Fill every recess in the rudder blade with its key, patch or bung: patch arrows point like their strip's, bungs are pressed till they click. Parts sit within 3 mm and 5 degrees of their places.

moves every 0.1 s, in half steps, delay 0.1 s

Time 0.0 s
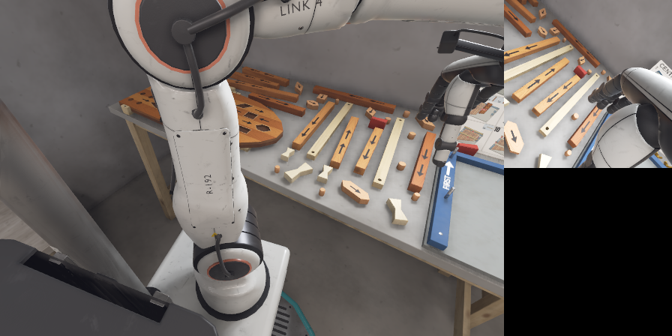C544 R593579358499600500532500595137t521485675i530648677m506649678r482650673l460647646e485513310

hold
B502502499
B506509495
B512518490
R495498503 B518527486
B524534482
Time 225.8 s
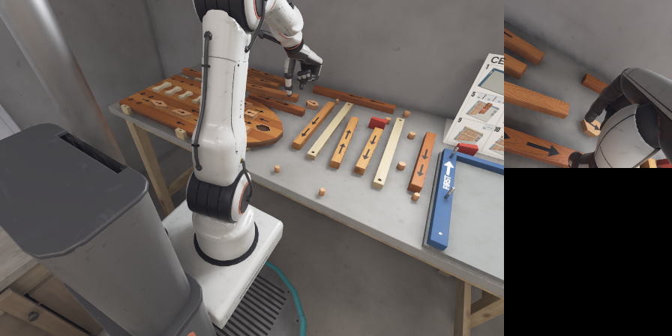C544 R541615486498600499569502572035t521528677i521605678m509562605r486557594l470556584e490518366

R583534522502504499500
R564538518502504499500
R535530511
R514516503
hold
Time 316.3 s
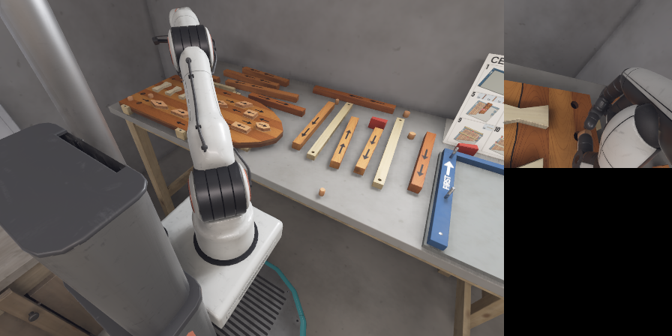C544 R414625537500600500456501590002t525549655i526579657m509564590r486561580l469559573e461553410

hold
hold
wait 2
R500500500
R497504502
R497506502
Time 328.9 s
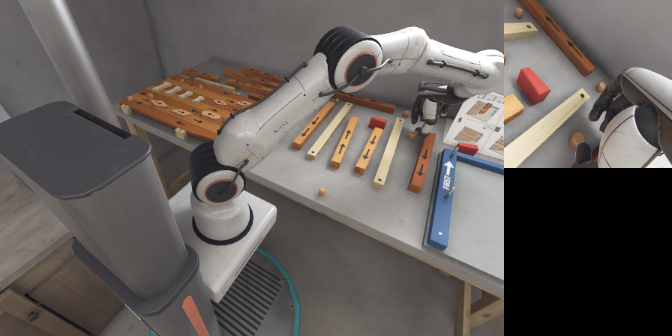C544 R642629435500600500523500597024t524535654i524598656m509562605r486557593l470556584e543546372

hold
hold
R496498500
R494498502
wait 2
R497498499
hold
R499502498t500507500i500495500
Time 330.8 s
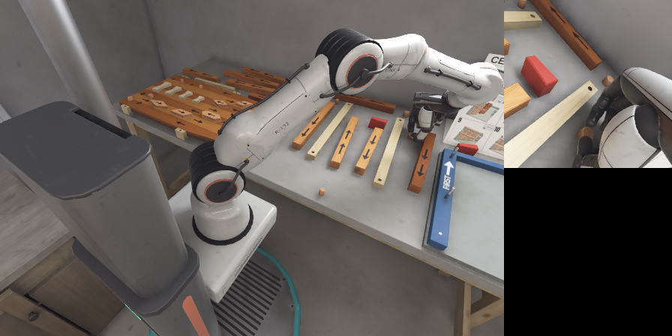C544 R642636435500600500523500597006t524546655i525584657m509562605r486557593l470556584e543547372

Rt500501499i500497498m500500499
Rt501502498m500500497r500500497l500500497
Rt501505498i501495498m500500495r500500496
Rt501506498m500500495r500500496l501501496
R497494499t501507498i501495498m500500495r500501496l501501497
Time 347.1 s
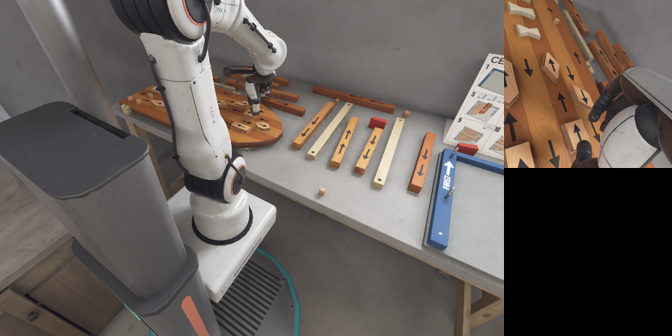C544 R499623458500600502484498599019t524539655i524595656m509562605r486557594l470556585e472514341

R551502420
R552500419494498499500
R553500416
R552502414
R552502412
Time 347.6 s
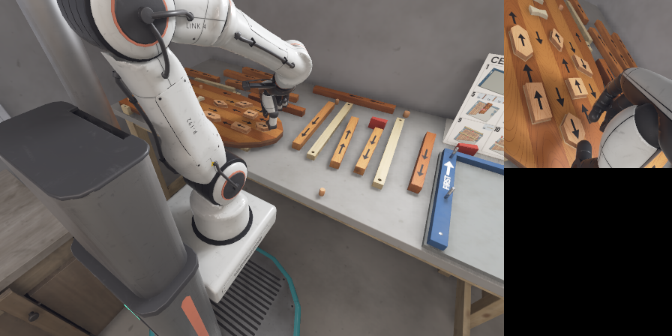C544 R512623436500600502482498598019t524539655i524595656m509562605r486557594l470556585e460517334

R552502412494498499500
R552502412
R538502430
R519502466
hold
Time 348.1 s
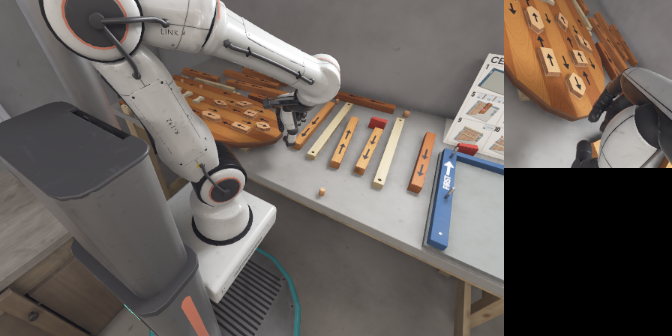C544 R524623416501600503482497598019t524539655i524595656m509562605r486557594l470556585e450518339

hold
hold
R502498499498500501500
hold
R503500498
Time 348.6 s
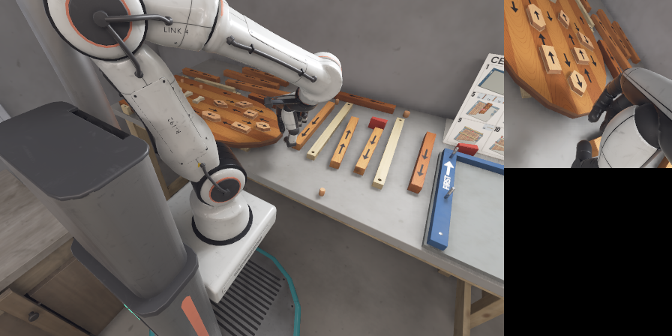C544 R524623414500600500481500598019t524539655i524595656m509562605r486557594l470556585e451518340

R507500496
R522500486
R543500475
R559500462500498500500
R567500452498498501500
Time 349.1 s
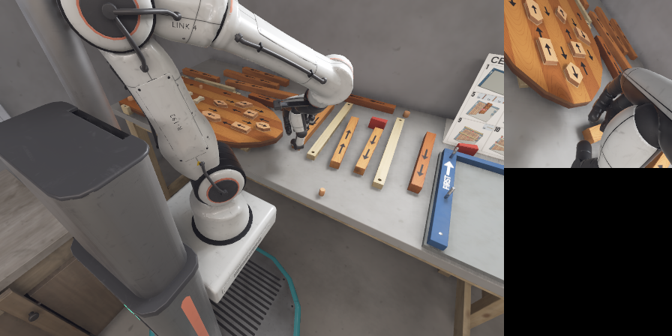C544 R531623410500600501481499598019t524539655i524595656m509562605r486557594l470556585e454517343

R566500443
R559502433
R546500423
R535500413
R523504407496498500500
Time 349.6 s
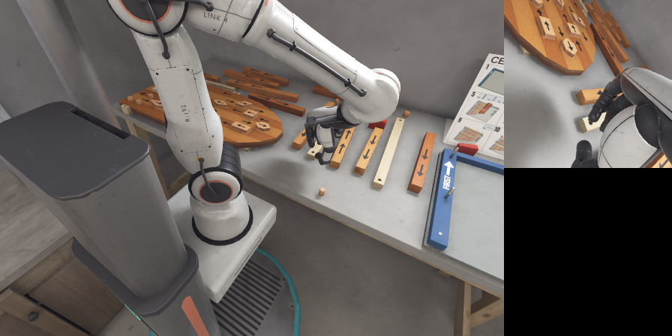C544 R545623395500600502481498598019t524539655i524595656m509562605r486557594l470556585e465514351

R514512403
R508518409
R503526424
R500526452
R498518478
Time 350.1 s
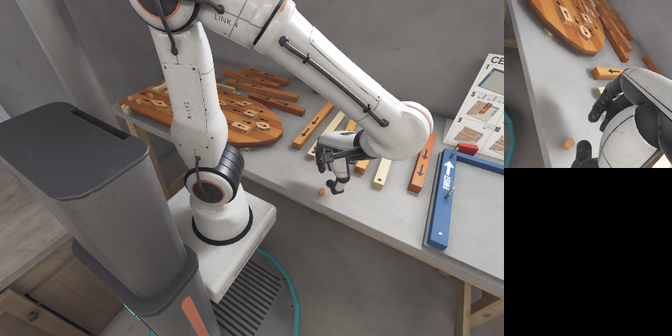C544 R549627369500600502480498598019t524539655i524595656m509562605r486557594l470556585e471513353

R498508494
R499504498
R500500500497498499500
hold
hold
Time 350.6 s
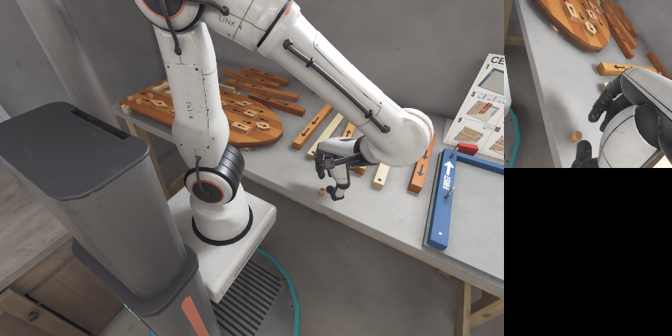C544 R548629368499600500479500598019t524539655i524595656m509562605r486557594l470556585e473513353

R500500500
hold
R498502501
hold
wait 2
R496508500t500505500i501495500
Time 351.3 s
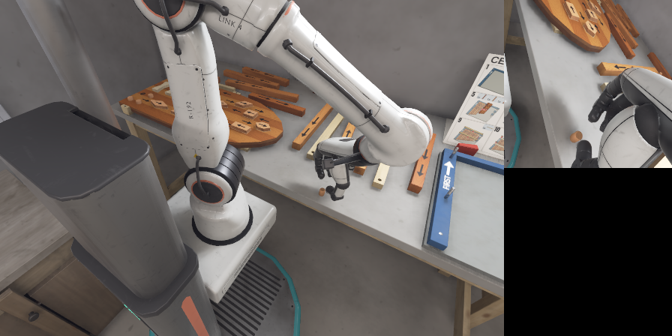C544 R548630368499600500479500598019t524539655i524595656m509562605r486557594l470556585e473513353

R493516500
R496524500i500495500
R497526499i500495500
R497522499t500501500i500495500
R498512501t500502500i501495500
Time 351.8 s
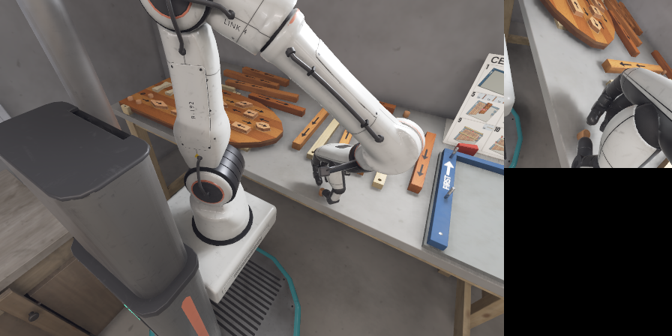C544 R547635368499600500479500598010t524544655i525588656m509562605r486557594l470556585e475513353

R498506501t500503500i501495500
R500502500t500504500i501495500
Rt500504500i500495500
Rt500504500i500495500
Rt500504500i500498500
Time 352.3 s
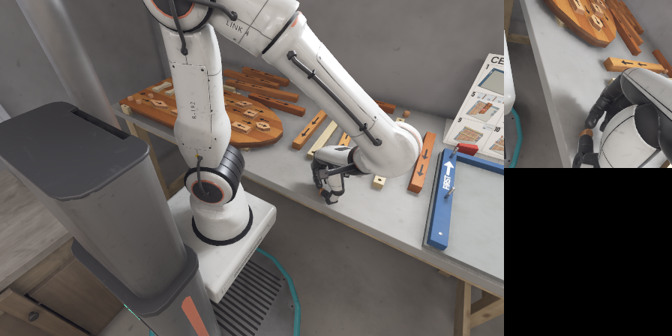C544 R547636368499600500479500598002t524548655i526581657m509562605r486557594l470556585e476513353

Rt500502498i500498498m499500499r500500499l500500499
Rt501505496i501494496m500500496r500500496l500500496
Rt501507495i502492495m500499495l501500496
R500498500t501505498i501494498m500500495r500500496l501501496
R500492500t500502499i500497499m500500495r500500496l501501496
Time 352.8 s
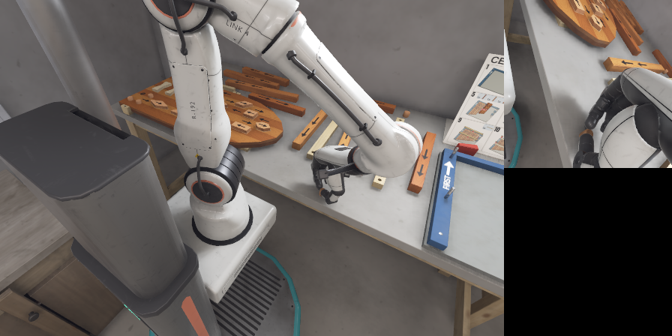C544 R547636368500600500479500598001t525549654i526580656m509562601r486557590l470556581e476513353

R500486500m500500496r500500496
R498472501m500500496r500501496l500501497
R498458504t500505499i501496498m500500496r500501496l500501497
R494452516i501495498m500500496r500501496l500501497
R487452535t501506498m500501496r500501497l500501497
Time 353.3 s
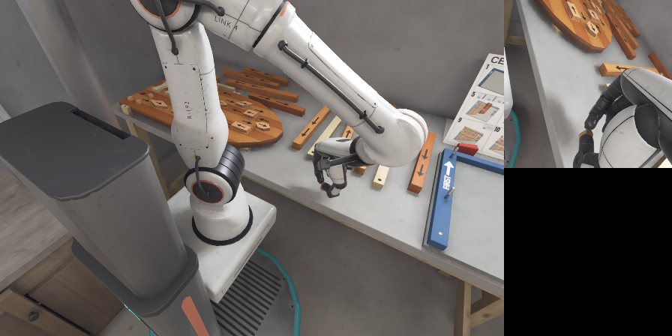C544 R547629368500600500479500598001t524549654i526580656m509562594r486558584l470558576e472513353

R476460563t501507497i501493497m500501497r499501497
R467470585m500502498r499502498l500501498
R461484599t501508497i502492496
R461494601t501509496i502491495m500501499r500502499
R459500603r500502499
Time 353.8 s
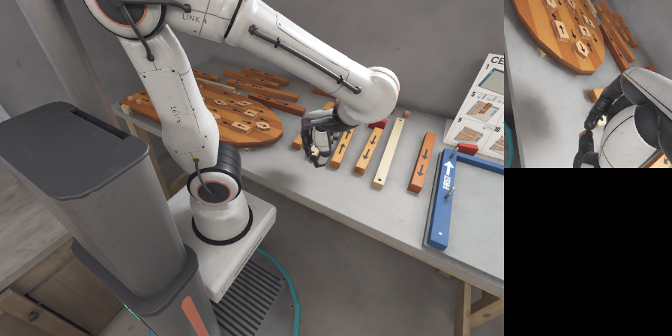C544 R539621389500600498479502598002t524549655i526580657m509564590r486559580l469559573e458515352

R459500603t501510496i501490495
R460498600
R460500600
R460500600
R459500598
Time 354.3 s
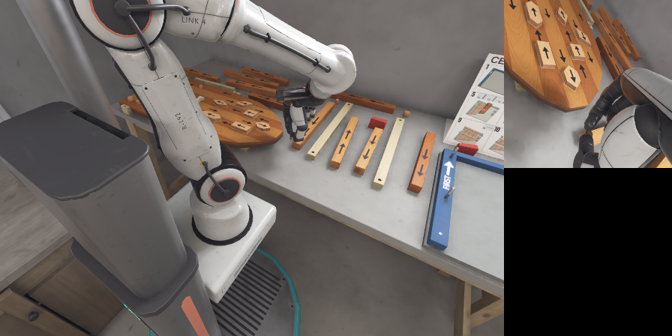C544 R528621417499600497479503598002t524549655i526579657m509564589r486561580l469559572e457516343

R457498596
R457498596
R460500593507502500500
R460498593
R459498591
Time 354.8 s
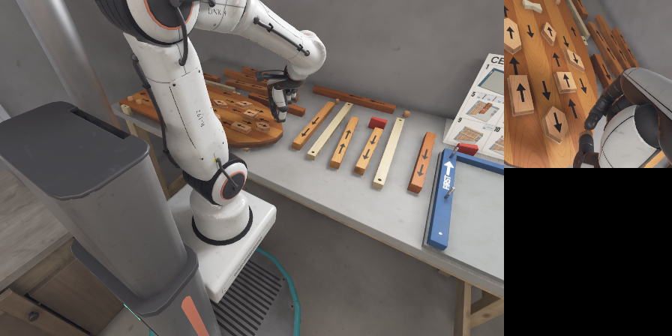C544 R517621443500600497479503598002t524549655i526579657m509564589r486561580l469559572e466514342

R460498590
R461500587
R460500585
R460498583
R459498581
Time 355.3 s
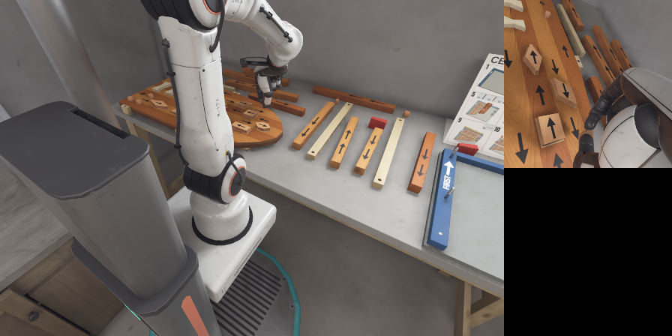C544 R506621468500600498480502598002t524549655i526579657m509564589r486561580l469559572e476513352

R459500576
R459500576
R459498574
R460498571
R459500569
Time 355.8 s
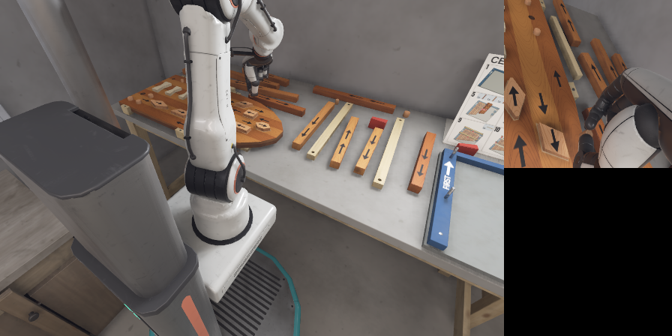C544 R495621489500600498480502598002t524549655i526579657m509564589r486561580l469559572e481514366

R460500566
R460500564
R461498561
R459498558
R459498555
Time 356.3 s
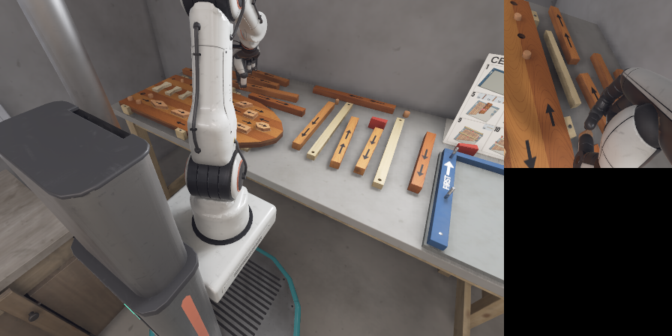C544 R484621507500600498480502598002t524549655i526579657m509564589r486561580l469559572e481518380

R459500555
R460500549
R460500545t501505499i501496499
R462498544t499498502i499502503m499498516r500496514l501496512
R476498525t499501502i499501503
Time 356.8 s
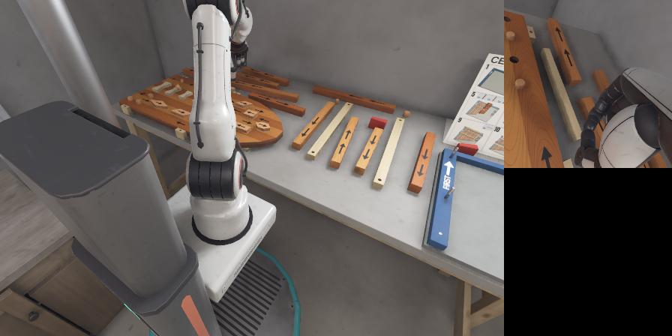C544 R473621521500600498480502598000t525556653i527573654m509564590r486561580l469559573e479522392

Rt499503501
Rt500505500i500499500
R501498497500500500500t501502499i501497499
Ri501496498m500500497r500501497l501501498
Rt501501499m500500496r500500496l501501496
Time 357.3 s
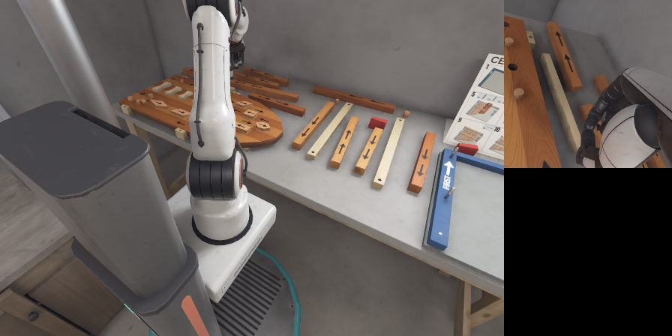C544 R470621524500600498480502598000t524557655i527575657m509562604r486557593l470555584e478524394

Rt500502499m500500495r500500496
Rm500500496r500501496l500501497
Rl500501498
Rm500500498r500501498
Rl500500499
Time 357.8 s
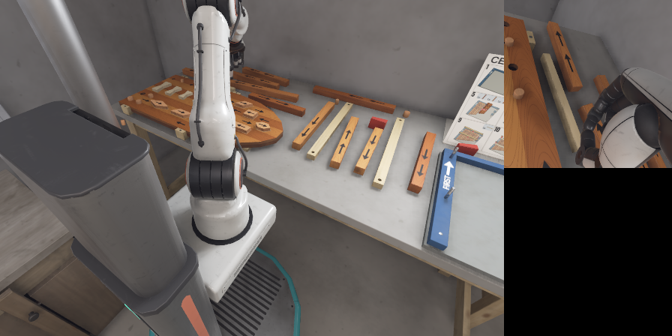C544 R470621524500600499480501598000t524556655i527574657m509562598r486558587l470557579e478524394

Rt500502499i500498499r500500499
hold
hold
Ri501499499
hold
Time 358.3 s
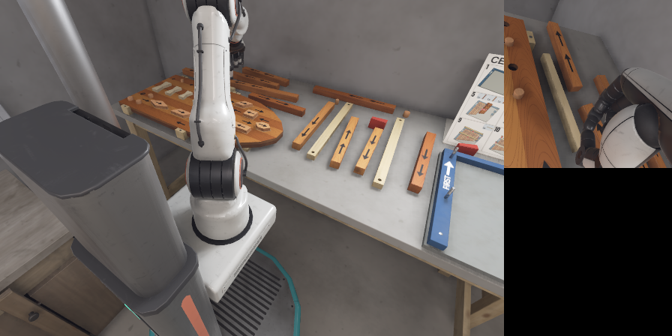C544 R470621524500600499480501598000t524556655i527574657m509562597r486558586l469557578e478524394

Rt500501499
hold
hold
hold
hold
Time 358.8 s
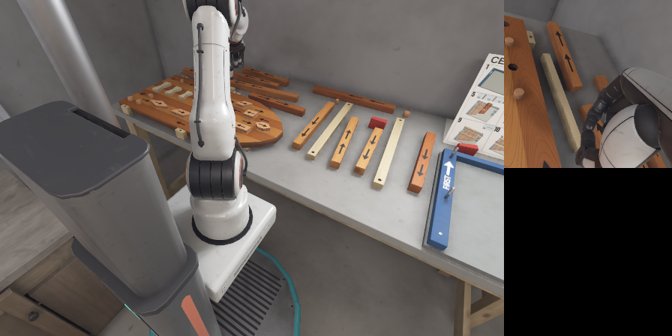C544 R470621524500600499480501598000t524556654i528574656m509562597r486558586l469557578e478524394

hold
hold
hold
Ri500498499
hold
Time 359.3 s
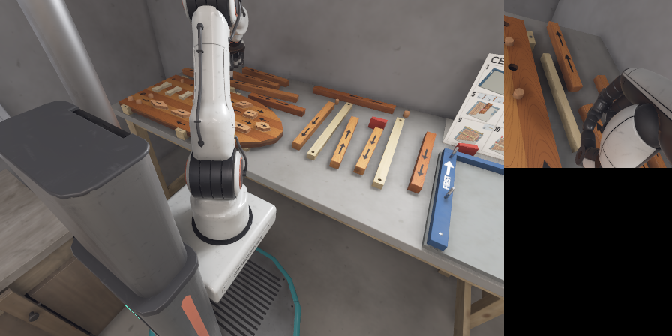C544 R470621524500600499480501598000t524556654i528574656m509562597r486558586l469557578e478524394

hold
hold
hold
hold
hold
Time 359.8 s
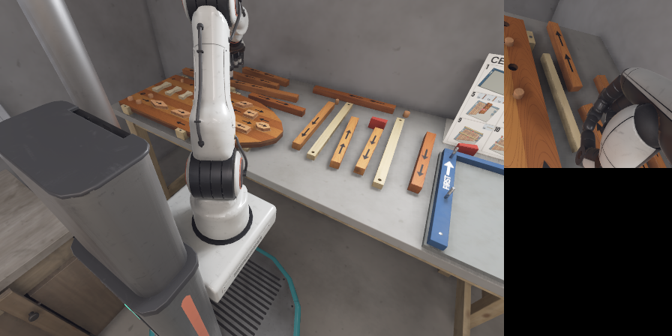C544 R470621524500600499480501598000t524556654i527574656m509562597r486558586l469557578e478524394

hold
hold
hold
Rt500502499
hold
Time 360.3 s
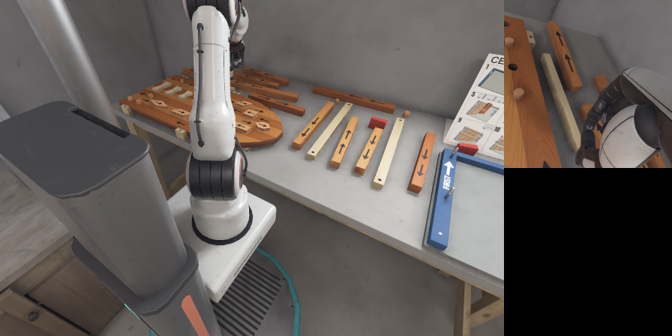C544 R470621524500600499480501598000t524556654i527574656m509562597r486558586l469557578e478524394

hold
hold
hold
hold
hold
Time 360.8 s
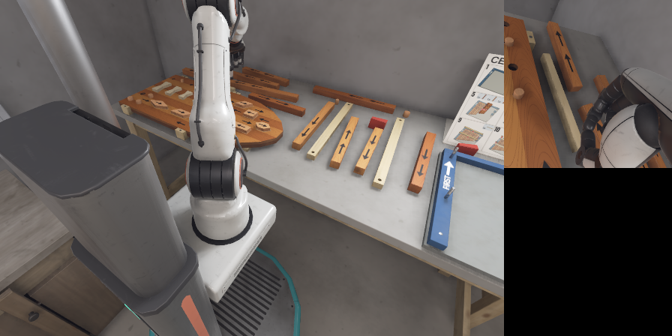C544 R470621524500600499480501598000t524556654i527574656m509562597r486558586l469557578e478524394

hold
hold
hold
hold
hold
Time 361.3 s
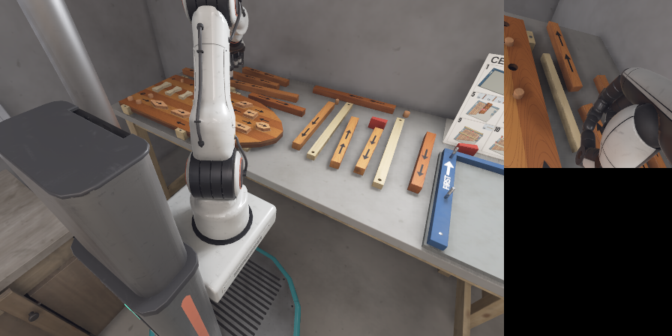C544 R470621524500600499480501598000t524556654i527574656m509562597r486558586l469557578e478524394

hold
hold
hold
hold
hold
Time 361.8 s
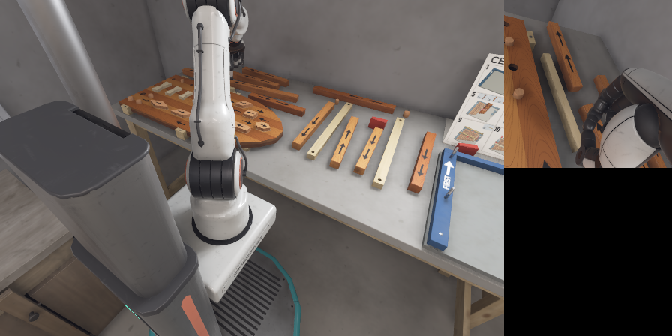C544 R470621524500600499480501598000t524556654i527574656m509562597r486558586l469557578e478524394

hold
hold
R507496496500502500500t500501499i500499499
R516496495500506500500t500495500i499506500m500500502r500500502l501499502
R534498490500516500500t500486501i498516501m500499505r500498504l501498504
R552498488500524500500t500482503i497520501m500498506r500499507l501499506
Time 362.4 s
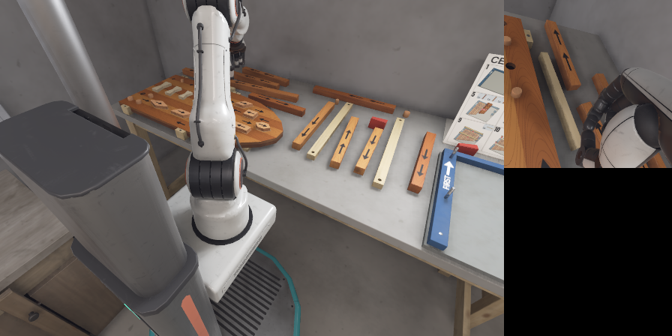C544 R472621523500600498482502598000t524555654i527575656m509562597r486558587l469557579e479523394

R568498484502530499500t500487502i498515500m500499505r500500503l500499503
R579498482502536499500t500494500m500501503r500500503l500500502
R579498482500536500500t500499498i500501499m500502502l500500501
R582498483499536498500
R582498483501538497500
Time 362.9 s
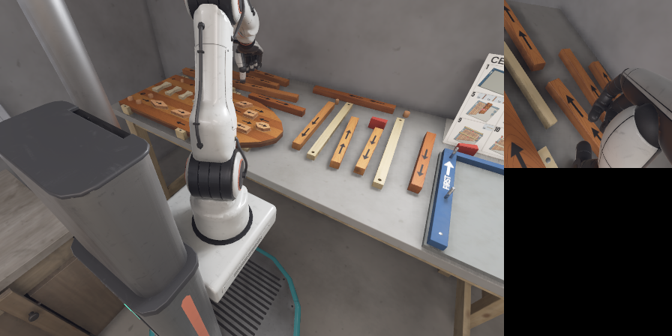C544 R490621520499600499511501599020t524538655i524596656m509561605r486557594l470555584e481521390

R582496483501538497500
R582496480499538498500
R583498482499538498500
R582498483500536496500
R582498483500536496500
